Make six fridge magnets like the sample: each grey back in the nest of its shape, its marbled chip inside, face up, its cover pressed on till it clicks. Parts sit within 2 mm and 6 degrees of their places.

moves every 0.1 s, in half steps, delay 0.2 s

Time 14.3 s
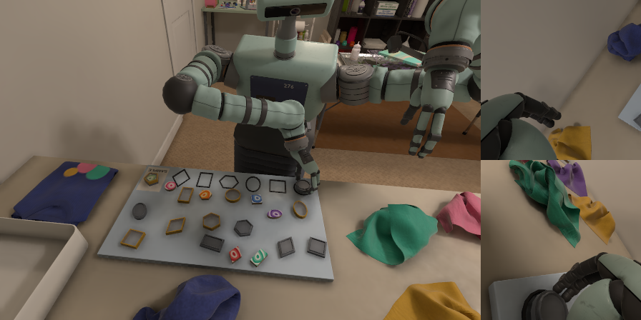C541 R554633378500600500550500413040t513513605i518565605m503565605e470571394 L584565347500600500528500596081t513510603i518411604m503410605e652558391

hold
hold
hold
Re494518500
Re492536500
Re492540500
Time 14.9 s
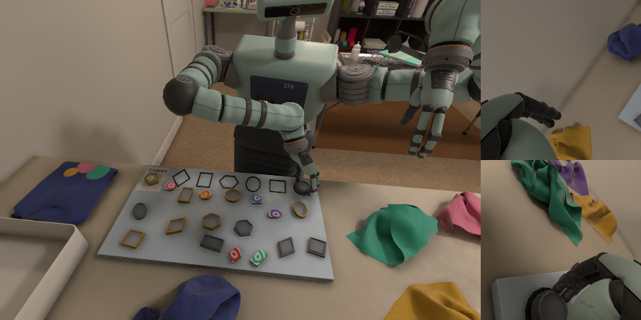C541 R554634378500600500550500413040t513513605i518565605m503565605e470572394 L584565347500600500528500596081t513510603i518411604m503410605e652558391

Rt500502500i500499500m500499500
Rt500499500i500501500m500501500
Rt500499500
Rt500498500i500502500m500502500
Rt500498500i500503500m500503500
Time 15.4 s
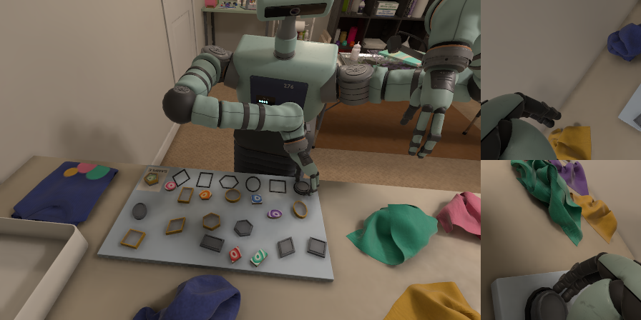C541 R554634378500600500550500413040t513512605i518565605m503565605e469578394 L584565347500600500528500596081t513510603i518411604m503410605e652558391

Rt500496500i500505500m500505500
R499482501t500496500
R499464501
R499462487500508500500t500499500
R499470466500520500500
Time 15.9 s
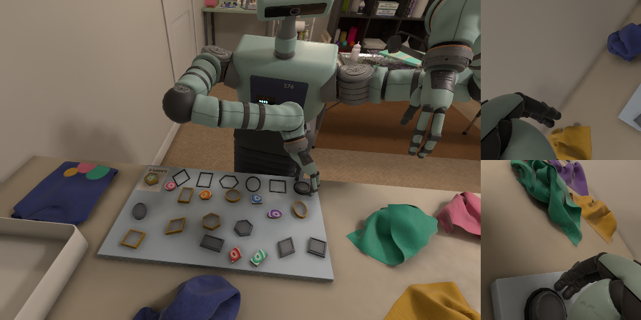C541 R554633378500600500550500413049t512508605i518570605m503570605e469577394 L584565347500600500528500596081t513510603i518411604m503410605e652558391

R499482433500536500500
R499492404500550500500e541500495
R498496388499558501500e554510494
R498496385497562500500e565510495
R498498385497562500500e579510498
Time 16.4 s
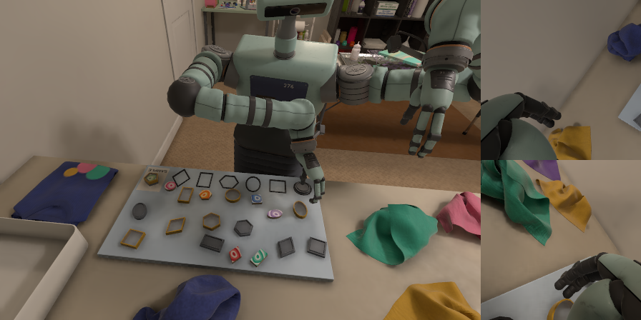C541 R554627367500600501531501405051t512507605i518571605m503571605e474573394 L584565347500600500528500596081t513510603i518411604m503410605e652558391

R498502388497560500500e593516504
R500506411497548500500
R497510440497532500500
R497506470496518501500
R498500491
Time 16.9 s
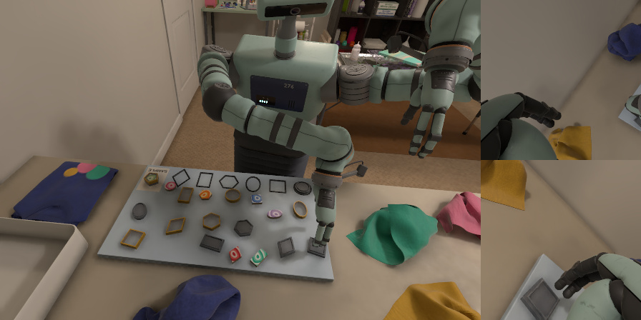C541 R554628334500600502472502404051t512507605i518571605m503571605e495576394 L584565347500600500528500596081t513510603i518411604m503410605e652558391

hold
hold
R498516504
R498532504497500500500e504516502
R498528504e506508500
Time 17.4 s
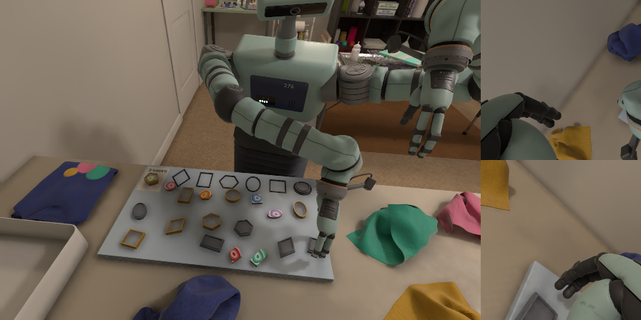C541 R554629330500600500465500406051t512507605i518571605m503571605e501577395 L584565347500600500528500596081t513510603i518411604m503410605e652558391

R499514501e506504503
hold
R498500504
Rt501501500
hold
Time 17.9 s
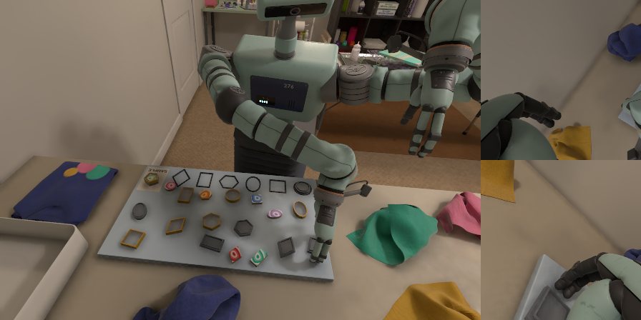C541 R554635330500600499465499406052t512507605i518571605m503571605e501578395 L584565347500600500528500596081t513510603i518411604m503410605e652558391

Rt501502500i500497500m500497500
Rt501504500i500495500m500495500
hold
R499498501i500495500m500495500
Rt501505500i500495500m500495500
Ri500495500m500495500
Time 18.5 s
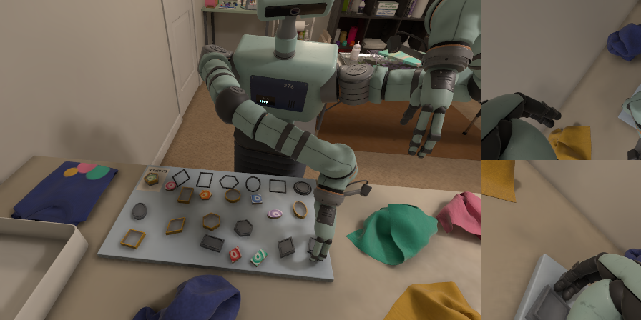C541 R554635330500600500465500406047t512508605i518567605m503568605e501578395 L584565347500600500528500596081t513510603i518411604m503410605e652558391

Rt500505500i500495500m500495500
Rt500505500i500495500m500495500
Rt500505500i500495500m500495500
Rt500501500i500499500m501500500
Rt500506499i500497499m500500499
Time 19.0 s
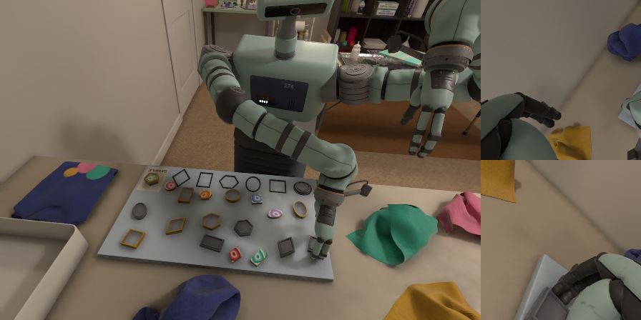C541 R554635330500600499465499406038t512510605i518561606m503561605e501578395 L584565347500600500528500596081t513510603i518411604m503410605e652558391

hold
Rm500498499
R497498503t501506500m500498500
hold
hold
hold
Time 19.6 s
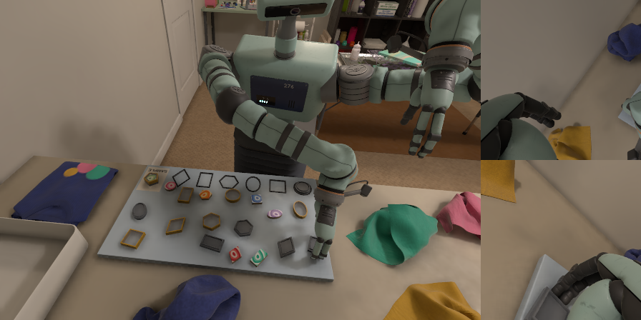C541 R554635330500600499465499406037t512510604i518560605m503561605e501578395 L584565347500600500528500596081t513510603i518411604m503410605e652558391

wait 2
R497492503
R497484503500500500500
R497472503
R497464506500498500500
R493466520e486468499
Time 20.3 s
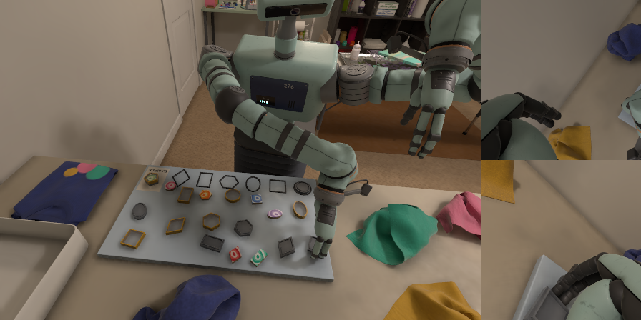C541 R554634330500600500465500406037t513511605i518561605m503561605e501577395 L584566347500600500528500596081t513510603i518411604m503410605e652558391

R487472536500496500500e468464497
R476484563501490499500e442466493
R466494585501486499500e425470495
R463498596500486500500e426474499
R463496599501486501500e435478503
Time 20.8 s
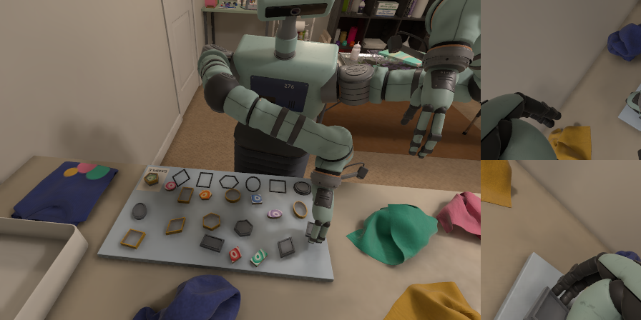C541 R551627337500600499469500405037t513511605i518561605m503561605e492568394 L584565347500600500528500596081t513510603i518411604m503410605e652558391

R464498597503486500500
R466498596503486500500
R464500597501486501500
R466504593501486501500
R473510574503490500500
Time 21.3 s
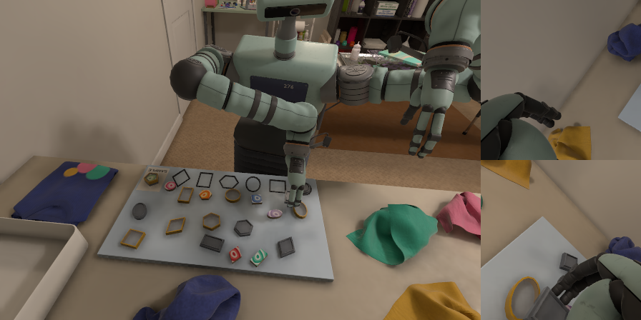C541 R542627363501600499483499402037t513511605i518561605m503561605e475561395 L584565347500600500528500596081t513510603i518411604m503410605e652558391

R482512549503494500500
R492506524
R497500508501498501500
hold
hold
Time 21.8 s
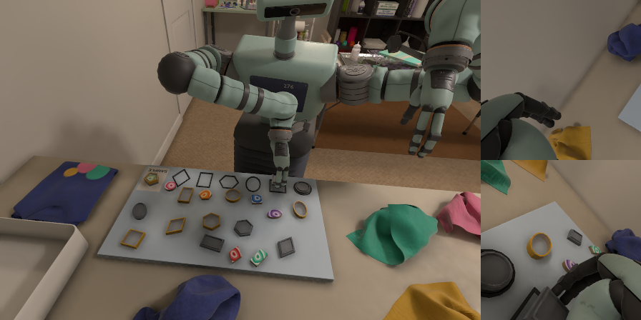C541 R536630379501600500491500400037t513511605i518561605m503561605e469559397 L584565347500600500528500596081t513510603i518411604m503410605e652558391

R499506499500498500500
R499516496500496500500
R499516499500496500500
R500510500
R500506503t499506500e503498500
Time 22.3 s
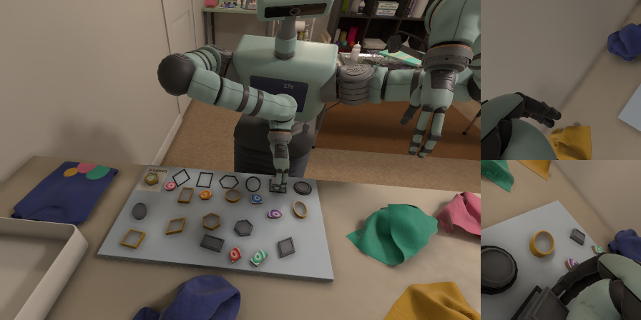C541 R536632379500600500493500400037t513511605i518561605m503561605e468560396 L584565347500600500528500596081t513510603i518411604m503410605e652558391

R500502503e504490502
R500500503
hold
hold
Rt500504500
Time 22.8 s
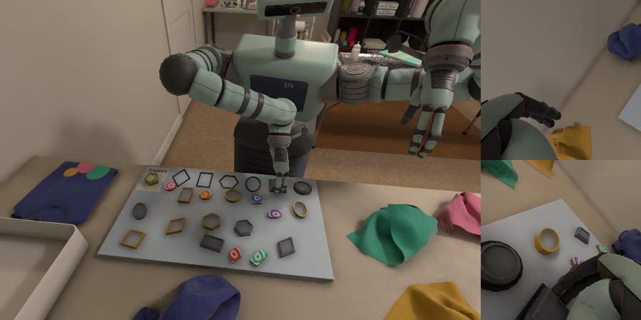C541 R536634379500600500494500400037t512511605i518561605m503561605e470560396 L584565347500600500528500596081t513510603i518411604m503410605e652557392

Rt500501500i500499500m500499500
Rt500499500i500501500m500501500
Rt500499500i500502500m500502500
Rt500498500i500503500m500503500
R499494501t500498500i500503500m500504500
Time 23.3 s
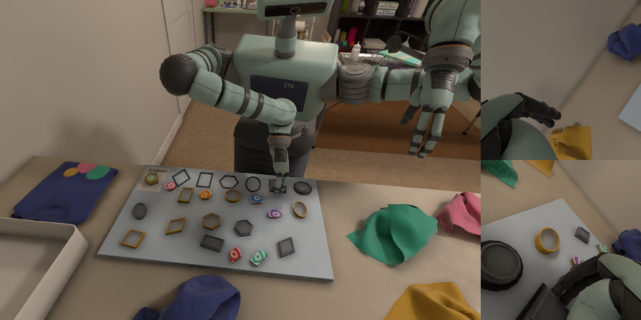C541 R536634379500600500494500400039t512509605i518561605m503561605e470560396 L584565347500600500528500596081t513510603i518411604m503410605e652558392

R499478501t500495499i500507500m500509500
R498456504t501492499i500511500m500512500
R498420504t501495500i500510500
R499396501t501498500
R500426503
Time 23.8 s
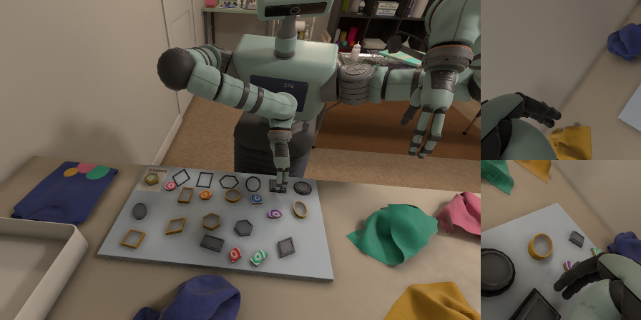C541 R536628379500600500494500400054t512504604i518571605m503571605e469557397 L584565347500600500528500596081t513510603i518411604m503410605e652558392

R500474503
hold
hold
hold
hold
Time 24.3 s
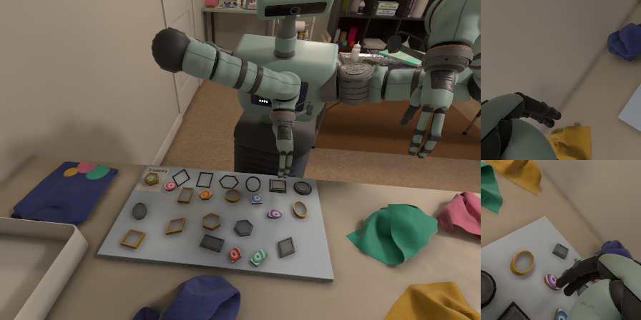C541 R536616379500600500494500400059t513503604i518574605m503575605e467548401 L584566347500600500528500596081t513510603i518411604m503410605e652558392

hold
R498500504503502497500
R495504507510506493500
R495508510517510489500
R495512513523514484500e476522497
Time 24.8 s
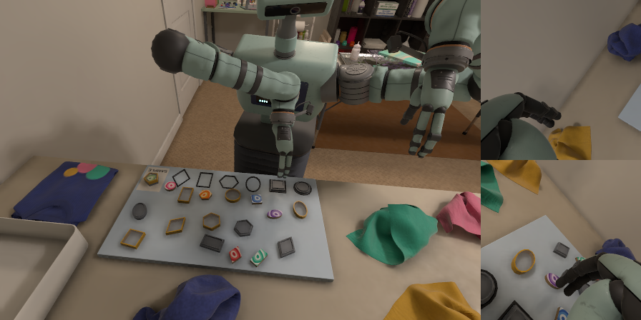C541 R536616379501600502492502400059t513503604i518574605m503575605e466548401 L584565347500600500528500596081t513510603i518411604m503410605e652558392

R496514517531520477500e467524500
R498512521538526473500e465532500
R500510521545530470500e460538501
R502508523551534464500e456550502
R505498520554540459500e447552507
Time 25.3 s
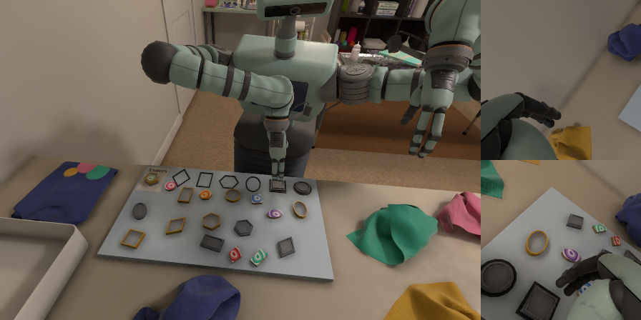C541 R536620384524593528478533408059t513503604i518575605m503575605e459554401 L584565347500600500528500596081t513510603i518411604m503410605e652558392

R505488514560546453500e444554513
R507476505566554448500e441560519
R503464489571560444500e441560524
R493452471574566441500e440562533
R478444449576572438500e439564540
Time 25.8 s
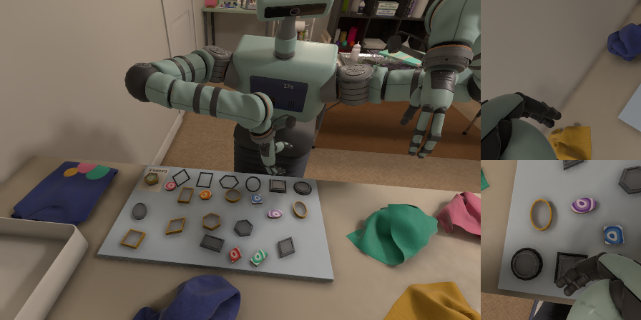C541 R540616387575547547474586456059t513503604i518575605m503575605e445568404 L584565347500600500528500596081t513510603i518411604m503410605e652558391

R457442423578578434500e440564547
R430446399582584433500e441564554
R395454382584588432500e445558561
R364466372584592429500e449552566
R340478372581594429500e456544565
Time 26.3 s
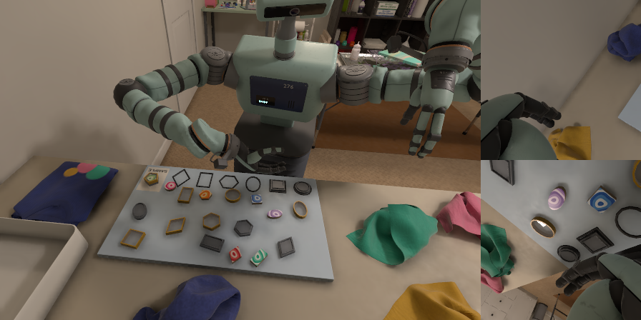C541 R528599364595474484530591530059t513503604i518575605m503575605e429584416 L584565347500600500528500596081t513510603i518411604m503410605e652558392

R327484382581594429500e465532559
R338482396578592429500e475516544
R372474422571582433500
R412470448562570438500
R435468467555564442500
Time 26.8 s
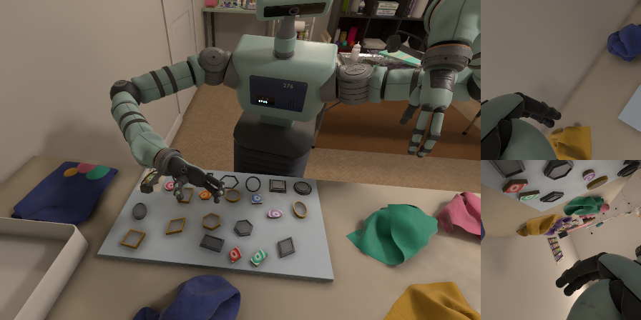C541 R487594332528474408594527521059t513503604i518575605m503575605e417592432 L584565347500600500528500596081t513510603i518411604m503410605e652558392

R439478480554560443500
R434496493554556443500e506512492
R429514505554554443500e507526493
R430532521556552443500e507530496
R436542534558546447500e507530499
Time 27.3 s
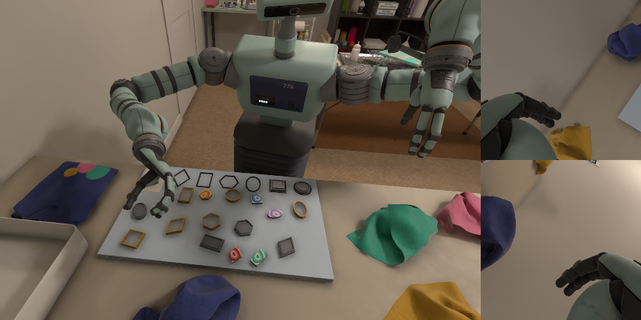C541 R461593323468537413586473457059t513503604i518575605m503575605e417592433 L584565347500600500528500596081t513510603i518411604m503410605e652558392

R444544543558540450500e507530502
R455544552553532454500e507530502
R466540555550526460500e506530503
R475532555544520465500e507526502
R482524554540514469500e506524503
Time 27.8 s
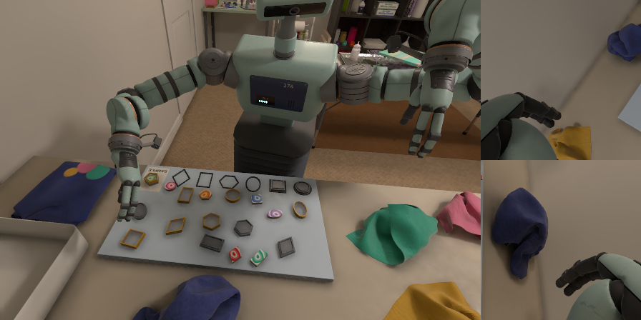C541 R445607335473587459547475416059t513503604i518575605m503575605e417599435 L584565347500600500528500596081t513510603i518411604m503410605e652558392

R485518552534510475500e506520503
R489514545528506480500e506518500
R493508536522504485500e506514500
R494506529517502489500e504510499
R496502522512500492500e503506497
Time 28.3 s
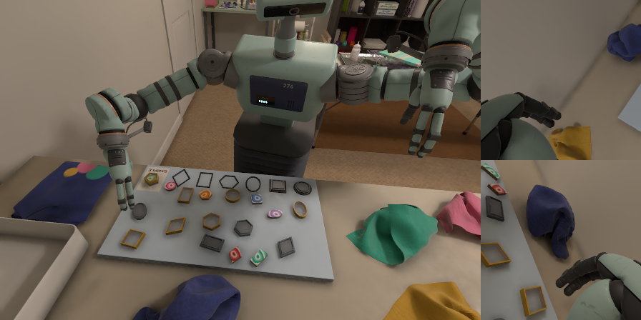C541 R441614349493599490534493406059t513503604i518575605m503575605e418605437 L584565347500600500528500596081t513510603i518411604m503410605e652558392

R498500513507500496500e504506496
R500498506
hold
hold
hold
hold
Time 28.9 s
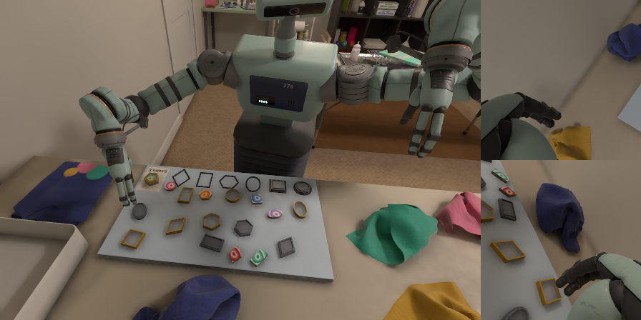C541 R440616354500600500533500406059t513503604i518575605m503575605e418607437 L584565347500600500528500596081t513510603i518411604m503410605e652558392

R501496501
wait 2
R501530501
R501560501
R500560503
R500546503
R500524503
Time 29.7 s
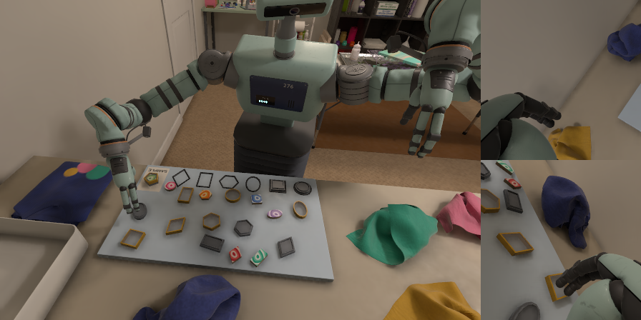C541 R441624354500600500533500406059t513503604i518575605m503575605e419611439 L584565347500600500528500596081t513510603i518411604m503410605e652558392

hold
hold
hold
R503516503499500499500t500498500i500503500m500502500
R503532506m500503500
R501526504499498499500t500498500
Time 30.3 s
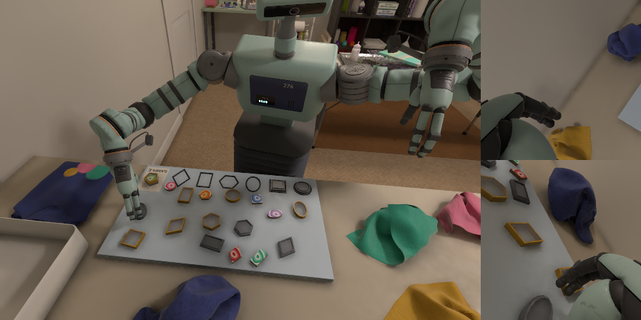C541 R441629354500600500533500406059t513503604i518575605m503575605e420615441 L584565347500600500528500596081t513510603i518411604m503410605e652558392

R500512503e510516499
hold
hold
R501498501
hold
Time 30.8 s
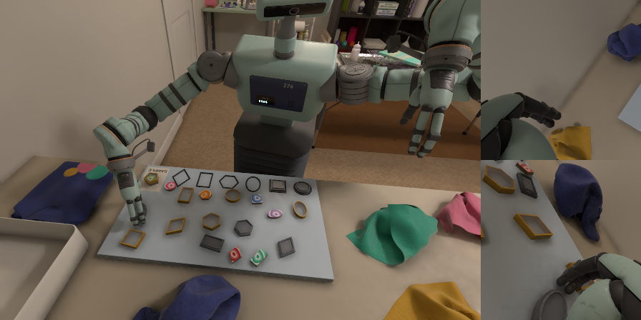C541 R441635354501600499534499406064t513501604i518577605m503578605e422619442 L584565347500600500528500596081t513510603i518411604m503410605e652558392

Rt500503500i499496500m500497500
Rt500505500i499494500m500495500
hold
Rt500506500i500494500m500495500
Rt500506500i500495500m500495500
Ri500495500m500495500
Rt500505500i500495500m500495500
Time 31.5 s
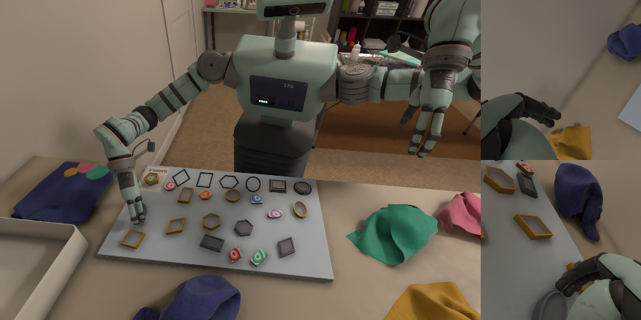C541 R441635354501600499534499406055t513504604i517571605m503573605e422619442 L584565347500600500528500596081t513510603i518411604m503410605e652558392

Rt500501500i501500500m500495500
Ri500501500m500495500
Rt500505500i500498500m500500501
Rt500507500i500496500m500501500
Rm500500499
Rm500499500
hold
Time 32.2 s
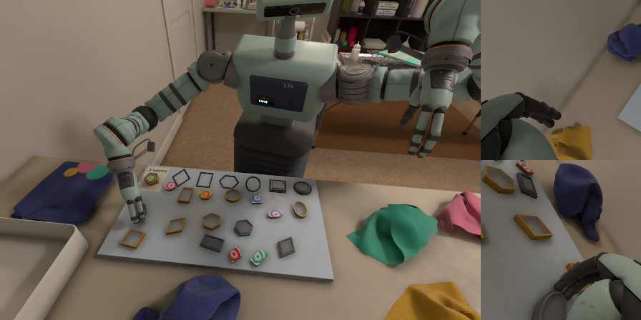C541 R441635354501600499534499406049t513506604i518568605m503568605e422619442 L584565347500600500528500596081t513510603i518411604m503410605e652558392

hold
R499492501
R499484501501500501500
R501472501
R506466503
R518466508500504500500
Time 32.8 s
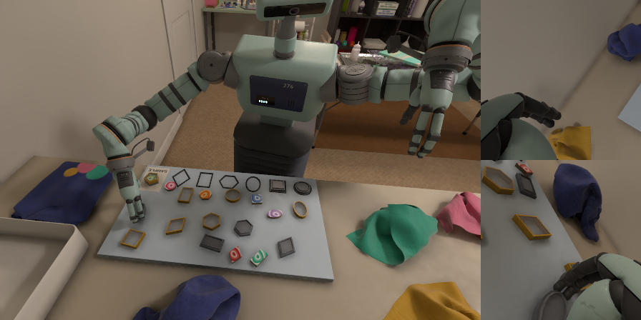C541 R441634354500600500534500406048t513507604i518567605m503569605e422618442 L584565347500600500528500596081t513510603i518411604m503410605e652558392

R536472516500508500500
R567482526500510500500
R590492534500514500500e506508495
R602496537499516499500e510510488
R603496539500516497500e514504477
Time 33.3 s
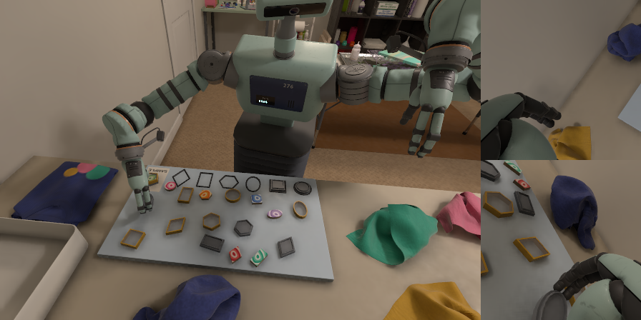C541 R449627357500600500529500404048t513507604i518568605m503569605e420615441 L584565347500600500528500596081t513510603i518411604m503410605e652558392

R603496539501518499500e519500467
R603498539501518499500
R602498537501516499500
R600496539501516499500
R603496539500516497500e547484430
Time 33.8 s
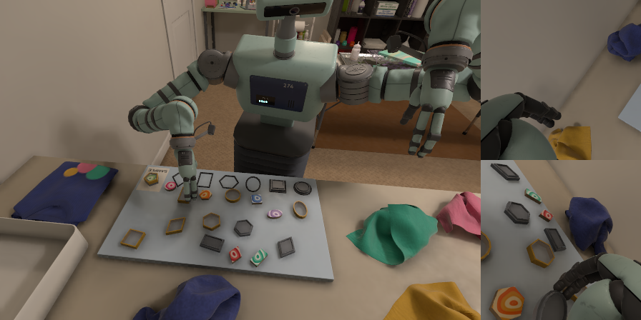C541 R478627367500600500513500401048t513507604i518568605m503569605e424615434 L584565347500600500528500596081t513510603i518411604m503410605e652558392

R602496537500518497500e557480423
R600500539501518499500e566468421
R597504538500516500500
R576508530499512499500
R549510521500508497500
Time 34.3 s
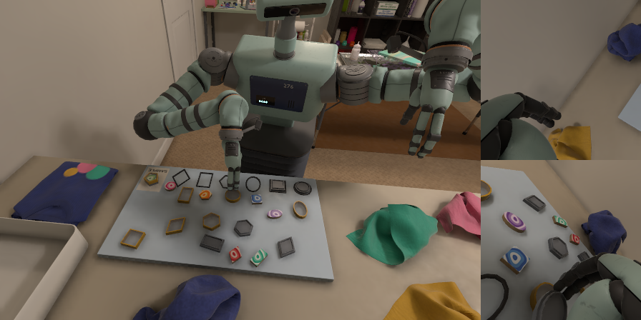C541 R506627377500600500497500400048t513507604i518568605m503569605e437608414 L584565347500600500528500596081t513510603i518411604m503410605e652558391

R522504510
R504498504501502499500
hold
hold
R501506504
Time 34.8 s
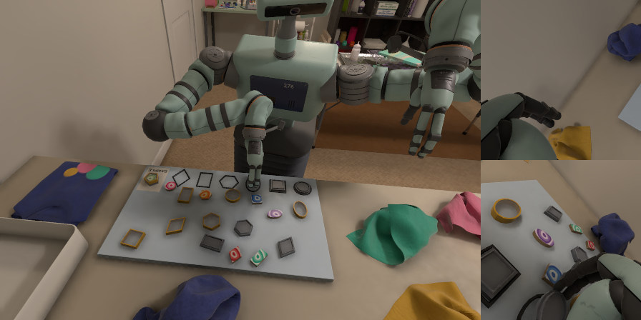C541 R518630381500600500490499400048t513507604i518568605m503569605e447602405 L584565347500600500528500596081t513510603i518411604m503410605e652558391

R501514504
R500516503
R499512501e501528510
R498506504t502506500i499497500m500498499
R498502504
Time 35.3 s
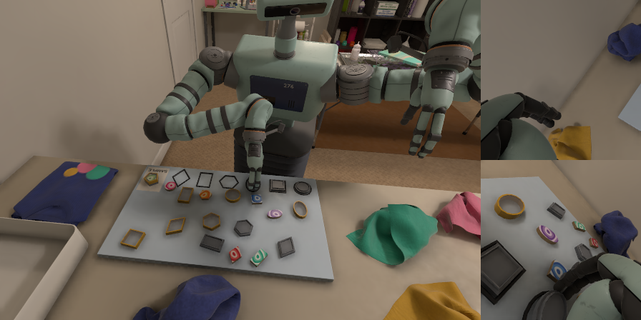C541 R518633381500600500490500400048t513507604i518568605m503569605e447604406 L584565347500600500528500596081t513510603i518411604m503410605e652558392

hold
hold
Rt499505500
hold
hold
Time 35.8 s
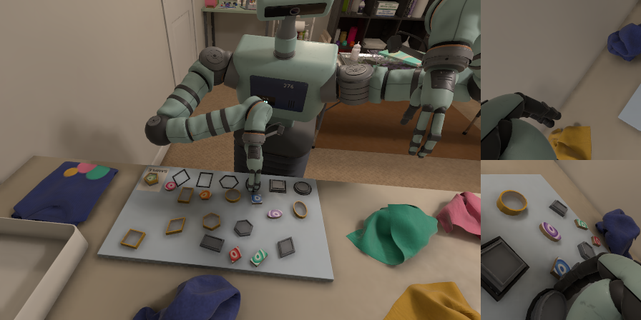C541 R518634381500600500490500400048t514507604i517568606m503568605e448607407 L584565347500600500528500596081t513510603i518411604m503410605e652558392

hold
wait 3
Rt500503500i500498500m500499500
Rt501500500i500499500m500499500
Rt500499500i500501500m500501500
Rt500498500i500502500m500502500
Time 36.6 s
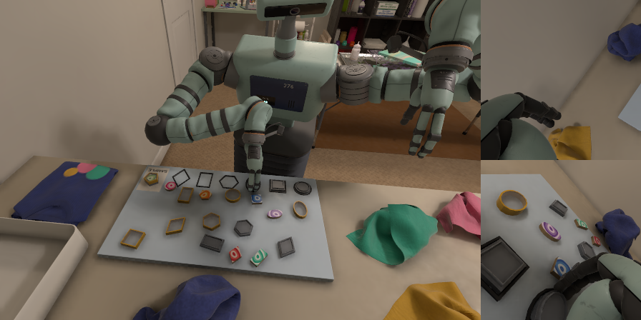C541 R518634381500600500490500400048t513507604i517568606m503568605e447607407 L584565347500600500528500596081t513510603i518411604m503410605e652558392

Rt500498500i500503500m500503500
R498494504t500497500i500503500m500504500
R498478504t500496500i500507500m500506500
R497462500t499497500
R496464487500498500500
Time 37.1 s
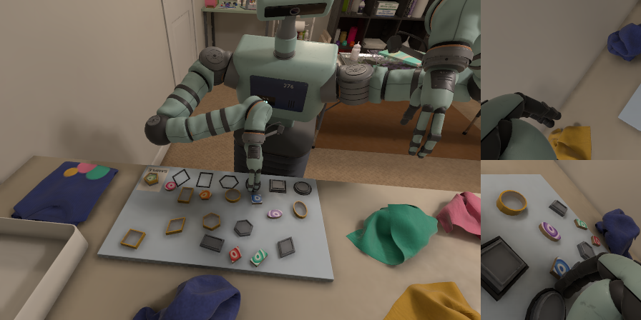C541 R518633381500600500490500400055t513504604i517571606m503572605e447607407 L584565347500600500528500596081t513510603i518411604m503410605e652558392

R494472470501494499500e498516507
R488484443501488499500
R484494420499482499500
R480498410497480500500t500501500
R480498410497480500500
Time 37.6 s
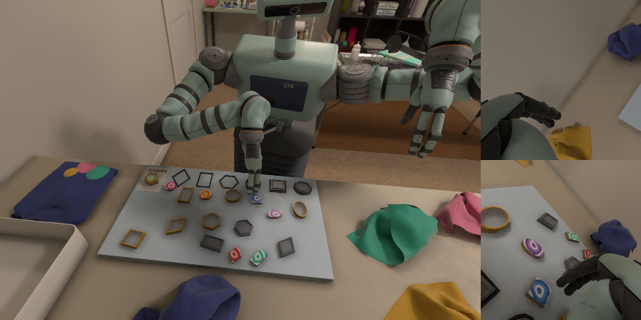C541 R516627371501600501497501400062t513502604i517576606m503576605e447606407 L584565347500600500528500596081t513510603i518411604m503410605e652558392

R480500410497482500500
R481502414497482500500
R485506433497486500500
R489508456497490500500
R495506480
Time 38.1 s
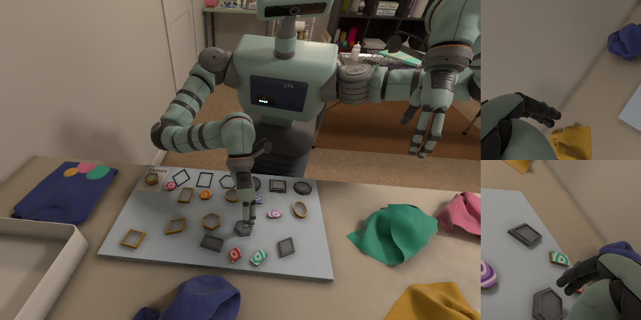C541 R511628347500600501515501401061t513502604i517576606m503576605e450612408 L584565347500600500528500596081t513510603i518411604m503410605e652558392

R497500497
hold
hold
R500506503t500503500i500499500m500497500
R500516503t500504500i500497500
